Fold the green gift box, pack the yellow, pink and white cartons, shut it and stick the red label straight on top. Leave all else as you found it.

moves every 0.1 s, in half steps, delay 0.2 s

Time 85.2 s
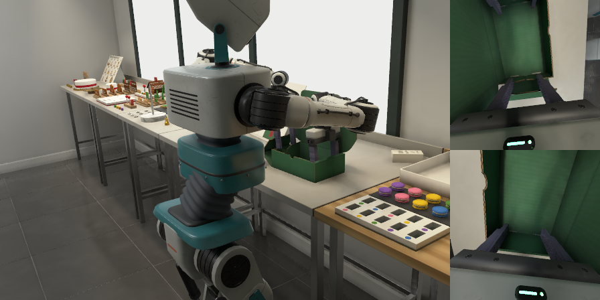C518 R580643613505600493582500557089e589573544 L550627657506599491417500444065e476541683

R511522490496500498500
R512528488
R510530487
hold
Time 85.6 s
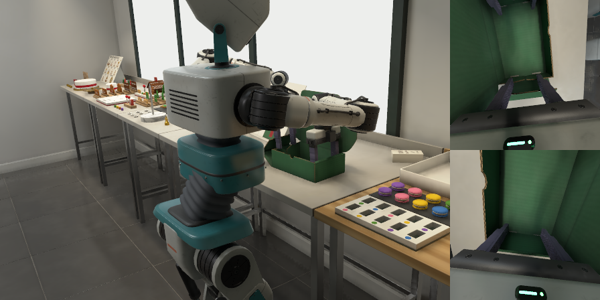C518 R580643613505600494582500557089e589573543 L550627657507599491417500443065e476542683

hold
R507524494
R502520501
R496504509
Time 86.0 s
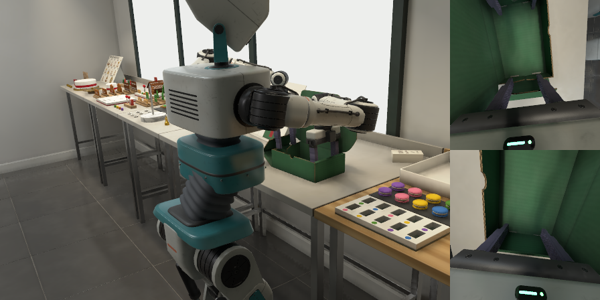C518 R580644613505600494582500557089e589573544 L550627657507599491417500443065e476542683

R491486516
R491450516
R495420511
R498412504
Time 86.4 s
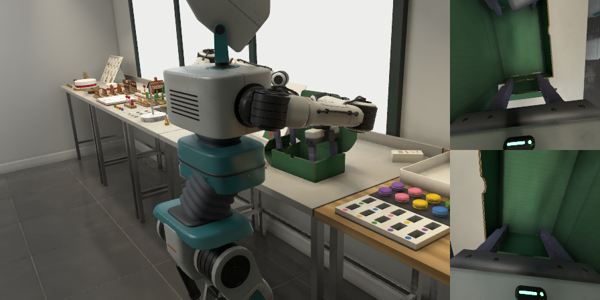C518 R579643614505600492582500557089e588572546 L550627657506599491417500444065e476542683

R503422497
R515456482
R522492470
R520518476
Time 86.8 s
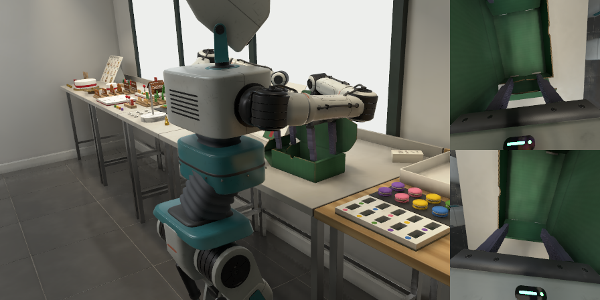C518 R578625615506600493582499557089e589564547 L550627657506599491417500444065e476542683

R511532490e505508489
R503536499
R502538501
R503540499
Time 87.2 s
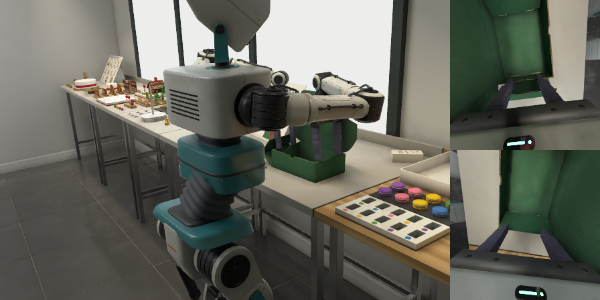C518 R582625610505600493582500557089e591564542 L550627657506599491417500444065e476542683

hold
hold
L497510501
L496500500
L496482498
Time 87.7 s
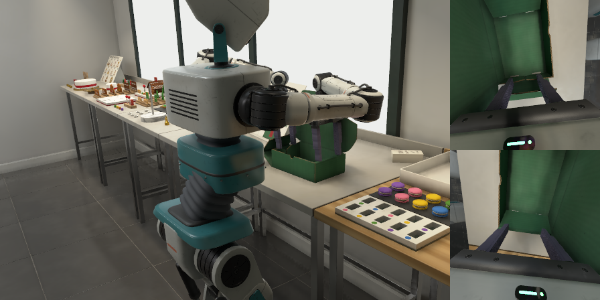C518 R582626610505600492582500557089e591564542 L550627657507599491417500443065e476542683

L503462499
R502540501 L503442503494500495500
L497436512484500491500
L489458524478500486500e432506513
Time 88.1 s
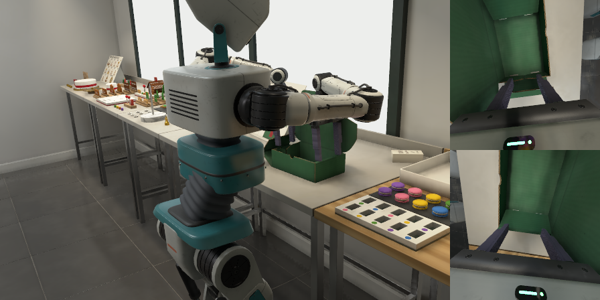C518 R582626610506600492582500557089e591564542 L549623657506599491417500444064e475540683

L483486534471500481500e421524515
L479502537468500479500
L481510537468500479500
L482520536470500480500
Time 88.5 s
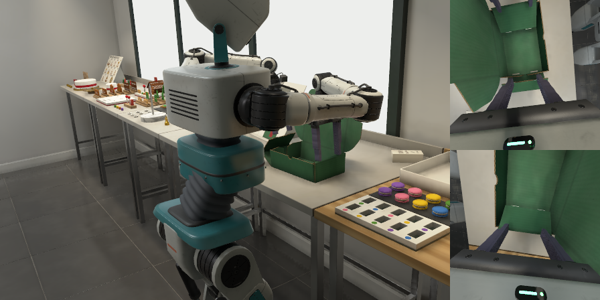C518 R581625611506600492582500557089e591564543 L546613661517596476417501444064e461542686

L483526532470500480500
L485532528470500480500
L489540524471500481500
L502552505474500484500
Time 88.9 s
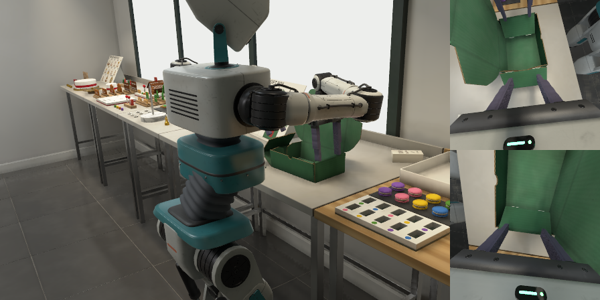C518 R581626611505600492582500557089e591564543 L542616668532583455418501443064e447551687

L516558485481500489500
L523532473496500498500
R506540496 L524502471514500508500e516482503
Re501516492 L523490473522500514500e523466504
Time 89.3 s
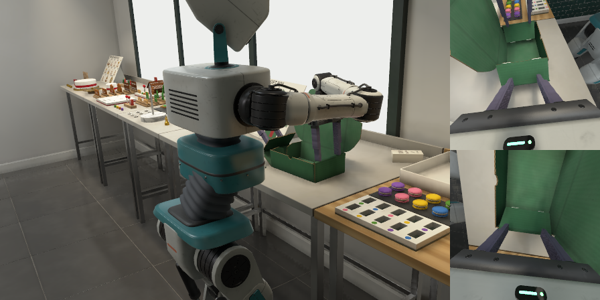C518 R581626611505600492582500557089e591564542 L541626669541569440418500443064e446559686

L520492474525500518500
L520496476526500520500
L522496475526500520500
L527498475525500518500
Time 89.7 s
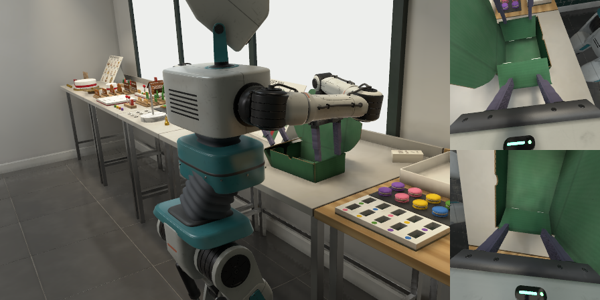C518 R581626611505600492582500557089e591564542 L545625663535579450418501443064e450554687

L529502474524500515500
L528500471523500517500
L525500469525500518500
L526504468523500517500e573460478
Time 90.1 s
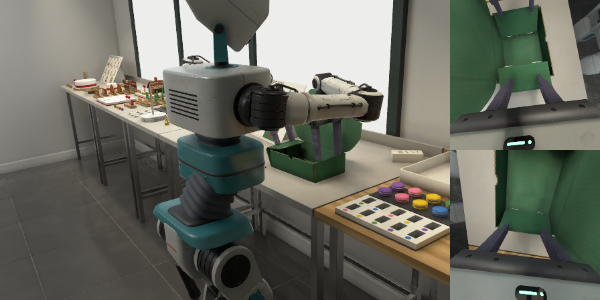C518 R581626611505600492582500557089e591564542 L550624657523592467417501444064e462547686

L526510468518500513500
L524520471513500510500
L520528476507500508500
L516530485505500504500
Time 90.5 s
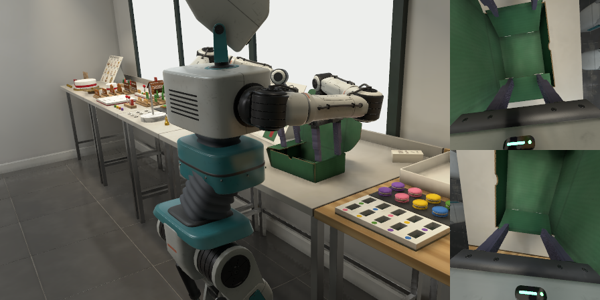C518 R581626611505600492582500557089e591564542 L555624649512598483417501444064e478539682

L507532494504500502500
L504528502
L499520506501500503500
hold
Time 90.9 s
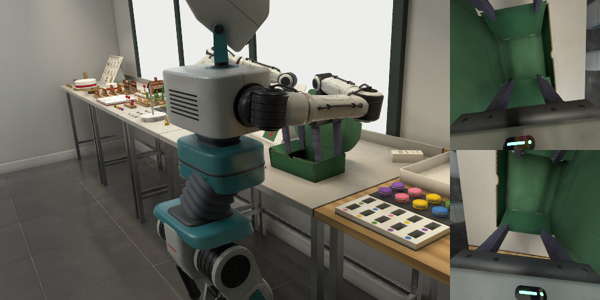C518 R582626611505600493582500557089e591564542 L558628645509599488417501444064e486539679

L498516510
L499514508
L503502503498500499500
L505492498
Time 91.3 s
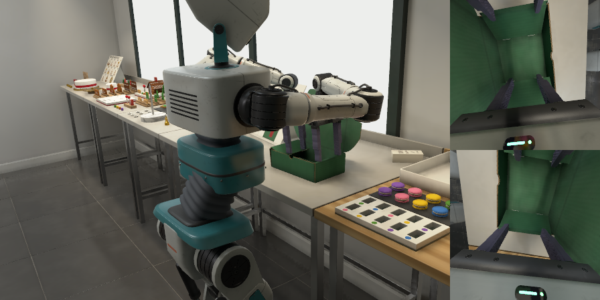C518 R582626611505600493582500557089e591564542 L558629644508599488418500443064e487540679

L510488493496500498500
L510492492496500498500
L508508497496500498500
L504520500
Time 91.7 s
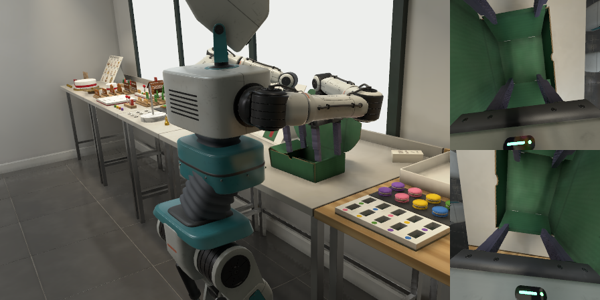C518 R581626611505600492582500557089e591564542 L559627644509599487418500443064e486539679

L501528507502500501500e505502498
L498528510
L499518506501500503500
hold
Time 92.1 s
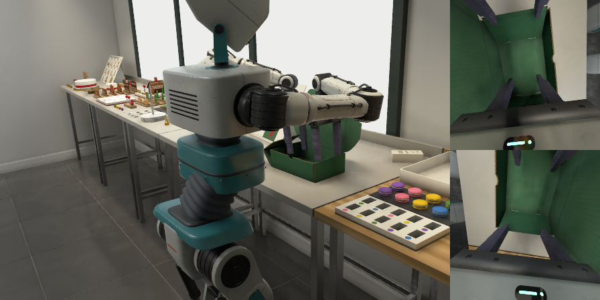C518 R581626611505600492582500557089e591564542 L559630643510599486418500443064e487540679

hold
hold
L504504502
hold
L505506502500500500500
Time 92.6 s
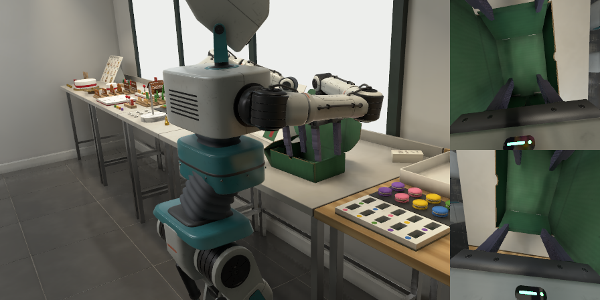C518 R581626611505600492582500557089e591564542 L559632644509599487418500443064e487541679

hold
hold
hold
L497470497498480504486
L492436494497458507500
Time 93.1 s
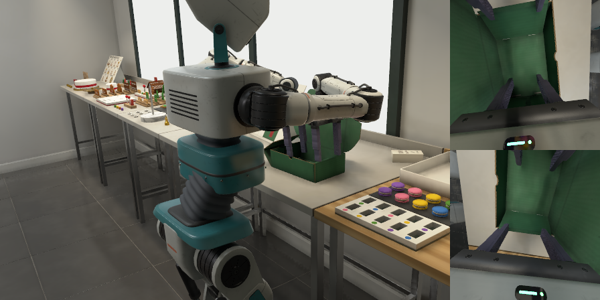C518 R581626611505600492582500557089e591564542 L559632644509599487418500443064e487541679

L489430500495450506500
L487440505489452506500e467470505
L484452515480454504500e455486513
L482464525478456501500e441500519
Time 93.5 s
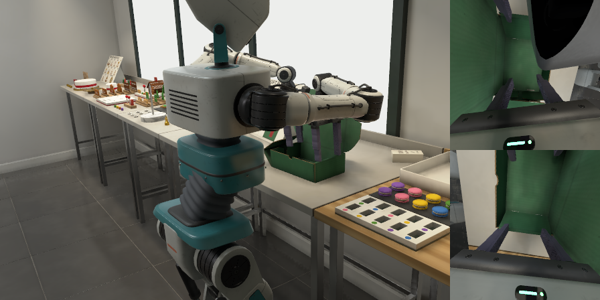C518 R581626611505600492582500557089e591564542 L556620643509599487438496422057e484536679

L481474533474458499500e434510520
L482476536472458498500
L483482538471460500500
L483488538471462500500
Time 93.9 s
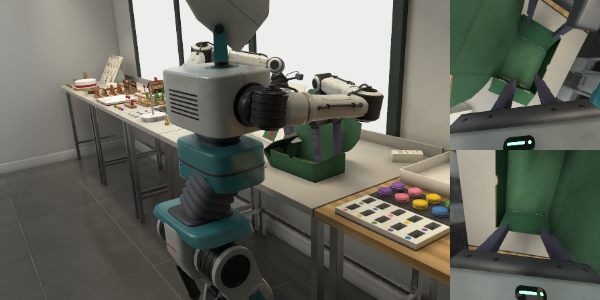C518 R581626611505600492582500557089e591564542 L552611649516595474467480408050e471534682

L481498537469462501500
L482506540468462503500
L481514542465464504500
L482520540464466506500
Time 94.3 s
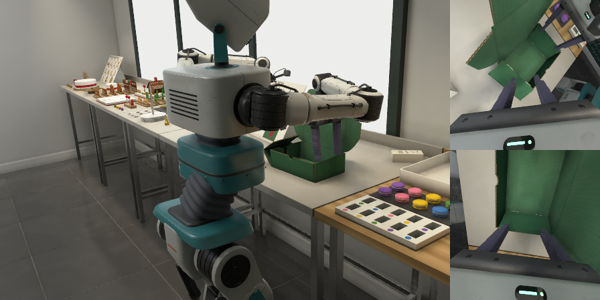C518 R581626611505600492582500557089e591564542 L547609657526587459495459409050e457540686

L484526541464466506500
L485532539463468505500
L490546531463470505500e487528501
L498562519464474506500e499534502
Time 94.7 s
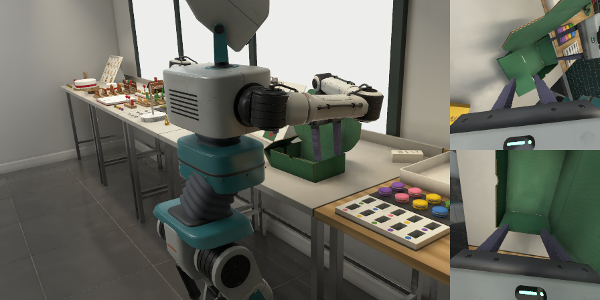C518 R581626611505600492582500557089e591564542 L542613665536575445519436426050e447548686

Re501516494 L513570495472480505500e512546503
L524570476481488503500e515548500
L526540472e515528500
L521508477503498503500
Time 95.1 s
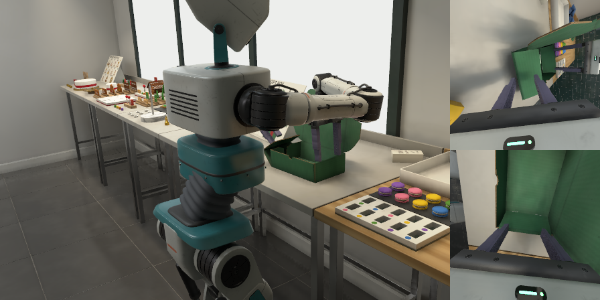C518 R581626611505600492582500557089e591564542 L543626667544561435533421448050e447556687

L518492480511498509500
L515494482517500512500
L516496483520500514500
L517496481521500516500
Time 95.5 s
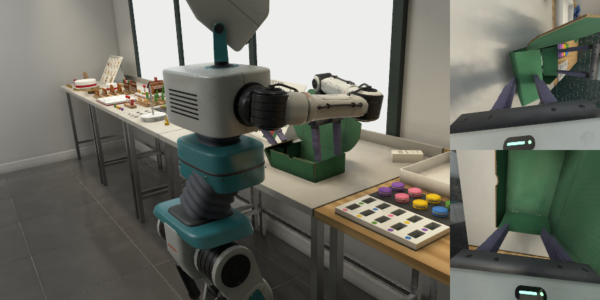C518 R581626611505600492582500557089e591564542 L546627661543566438537424446050e449558687

L518498480524500520500
L519502478528500521500
L518504480529500519500
L516508483527500519500e559458491
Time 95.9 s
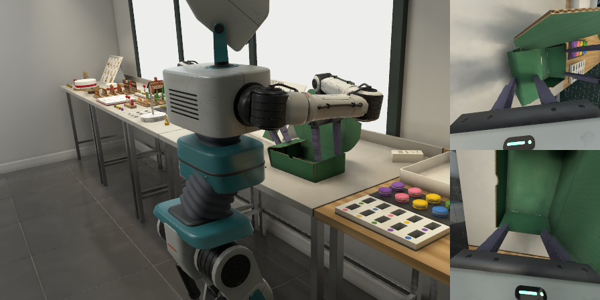C518 R581626611506600492582500557089e591564542 L549627657534581451546441434050e454552687

L511518490524500520500e558460489
L509526495524500520500
L505530498525500518500
L504532500525500518500
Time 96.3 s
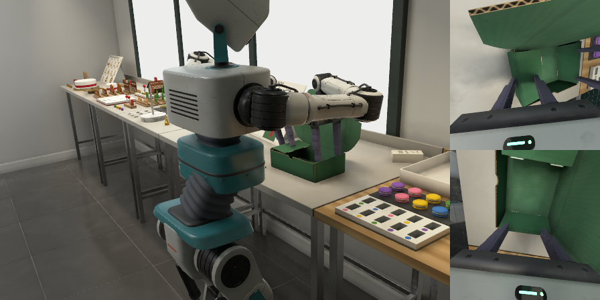C518 R581626611505600492582500557089e591564543 L552629653521593469553463424050e466543685

L504532500527500519500
L504528502525500518500
L502518501515500511500
hold
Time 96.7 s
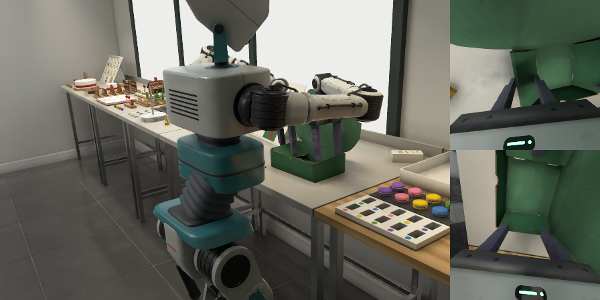C518 R581626611505600492582500557089e591564542 L552635653508599489556486418051e480538681

hold
L504504502
hold
L503506503e498512504
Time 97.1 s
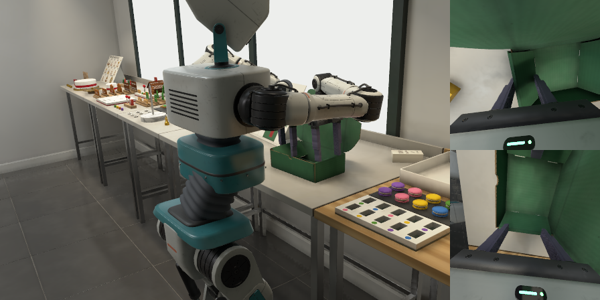C518 R581626611505600492582500557089e591564542 L552636653505600493556492418050e484537679

L498514510505500504500e501512503
L492520518510500507500e509514500
L490520522511500509500e510510498
L490516522511500509500e510508498
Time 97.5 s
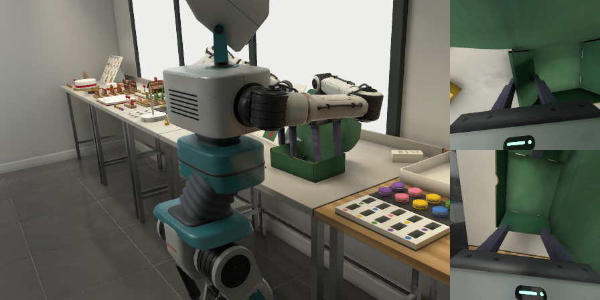C518 R581626611505600492582500557089e591564542 L551637654503600496557494418050e484539679

L491514520510500507500
L493510516506500505500
L495506511
hold
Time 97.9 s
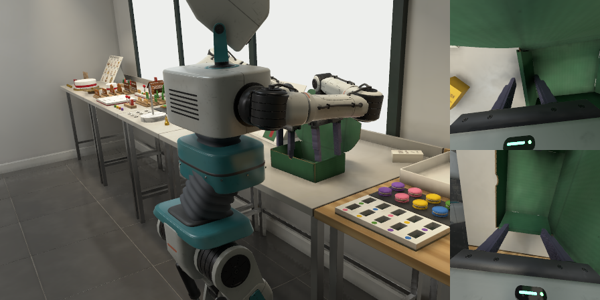C518 R581626611505600492582500557089e591564542 L549640658498600503557504418050e486540679

hold
L495502511503500503500
L489504519
L487506523
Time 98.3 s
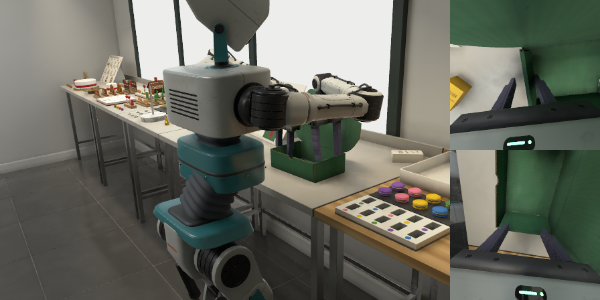C518 R581626611505600492582500557089e591564542 L548640659497600504557505418050e486540679

L487506523
L492506518
L492506518503500503500
hold
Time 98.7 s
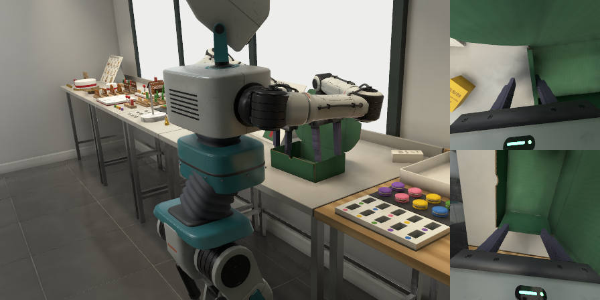C518 R581626611505600493582500557089e591564542 L546640662498600504556505417053e484541680

hold
L491512520505500504507
L490518522
L488526521
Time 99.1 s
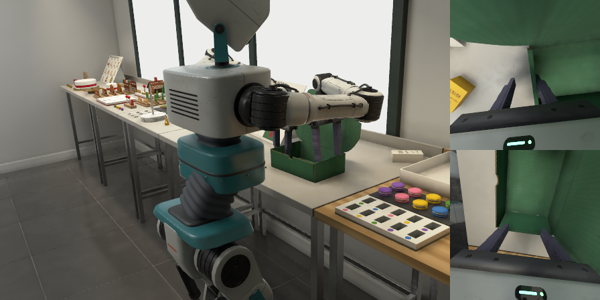C518 R581626611505600493582500557089e591564542 L546641662498600503556504417053e483541680

L488534521
L487536523
L487534523
L487528523
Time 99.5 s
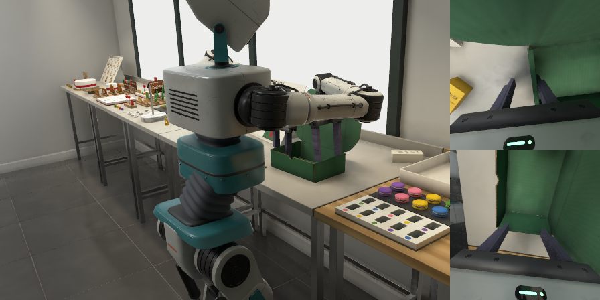C518 R581626611505600493582500557089e591564542 L546643662499600502556502417054e483542681

hold
L486522520
hold
hold
L492518512
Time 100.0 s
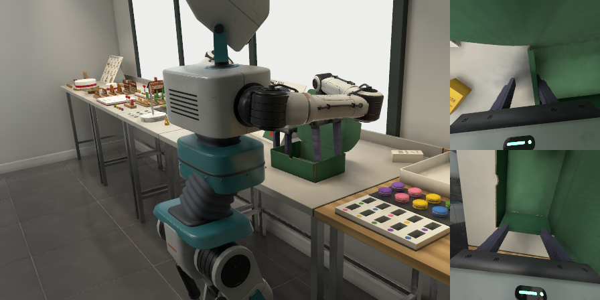C518 R581626611505600493582500557089e591564542 L546644662499600502556502417054e483543681

L498514504
L505500494
L510490487501498503500
L511490485
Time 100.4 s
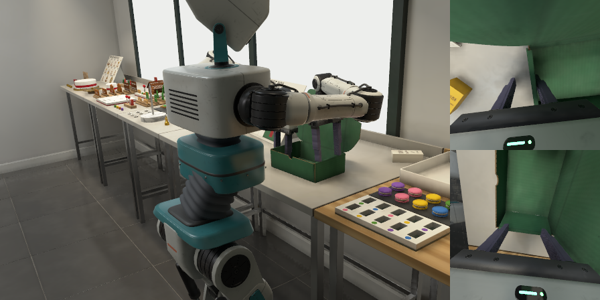C518 R581626611505600492582500557089e591564542 L547644662498600504556505417051e484543680

hold
L504500500
hold
hold
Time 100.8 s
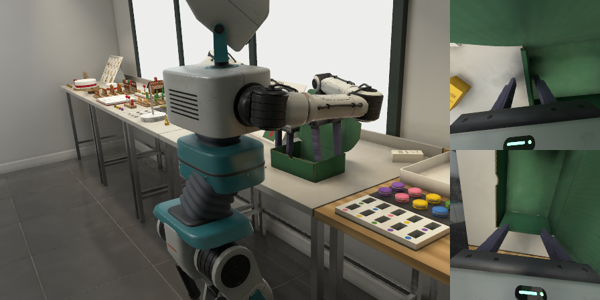C518 R581626611506600492582500557089e591564542 L548642659497600504557505418050e486542679

hold
L504464500
L505426498
L504412502
L499422506
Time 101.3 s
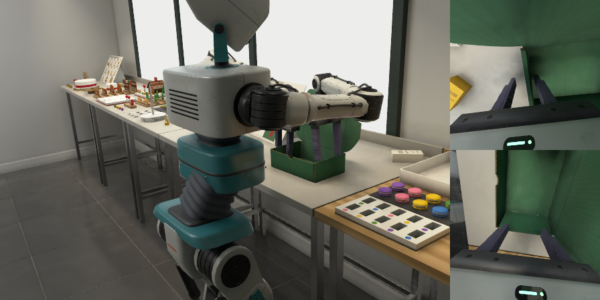C518 R581626611506600492582500557089e591564542 L548638659497600504557505418050e486541679

L492456518
L486494527e478492505
L487520523501500503500
L497532512503500503500
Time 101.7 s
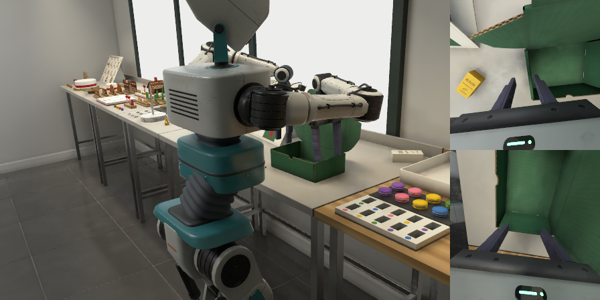C518 R581626611505600492582500557089e591564542 L547622661498600505557505418050e480534680

L500536504
L503534503
L502534505
L500534504
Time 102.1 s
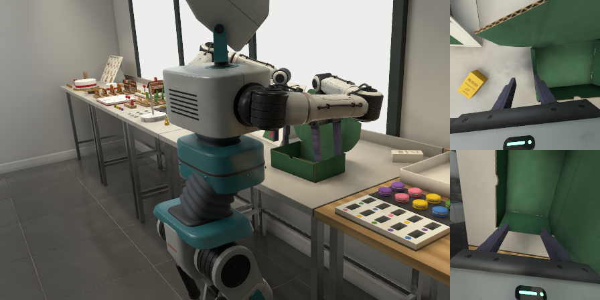C518 R581626611505600492582500557089e591564542 L545625663497600505556506418050e479535680

hold
hold
R502514501510500507500
R498496505517500512500
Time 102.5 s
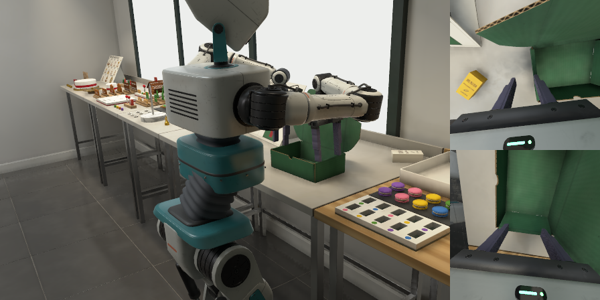C518 R581626611505600492582500557089e591564542 L545625663498600504556505418049e479536681

R488494521510500507500
R477502536500500500500
R480522535494500495500
R488540526492500494500
